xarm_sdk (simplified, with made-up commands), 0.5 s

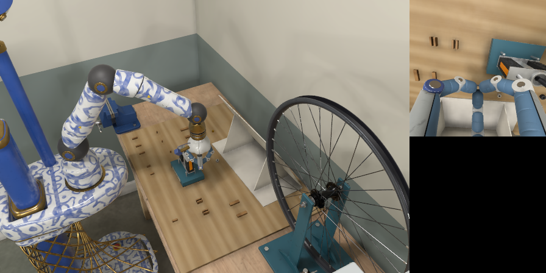R 485 -194 140, 0 -1 -100, 38 93 -1, 6, tips 0 -10 132, 10 6 132, -10 6 132. Base. Camera 127 -1099 1140, 29 69 -66, 90 -42 -4
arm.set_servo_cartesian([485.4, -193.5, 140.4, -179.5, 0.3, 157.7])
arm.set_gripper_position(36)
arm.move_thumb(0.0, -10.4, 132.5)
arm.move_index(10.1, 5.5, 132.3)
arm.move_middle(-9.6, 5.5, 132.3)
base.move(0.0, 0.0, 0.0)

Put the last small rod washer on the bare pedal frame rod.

arm.set_servo_cartesian([466.9, -127.2, 161.0, -179.9, -0.3, 165.2])
arm.set_gripper_position(0)
arm.move_thumb(0.0, -7.6, 130.6)
arm.move_index(6.1, 3.2, 129.5)
arm.move_middle(-5.9, 3.3, 129.6)
base.move(0.0, 0.1, 0.0)
